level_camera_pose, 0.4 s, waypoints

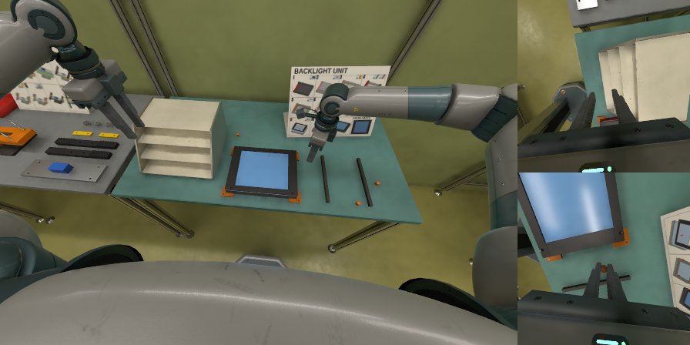R 212 557 430, 0 100 0, 44 0 90, 14. L -374 368 391, 0 100 -1, 10 1 100, 40. Base. Head 6 57. Camera 636, 0 84 54, 100 0 0
R553639357500600500544500590014 L407592348500600499510501600040 B500500500 E500500

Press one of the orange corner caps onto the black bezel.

R539639372500600499545500589009 L406592348500600499510501600040 B501500500 E499499
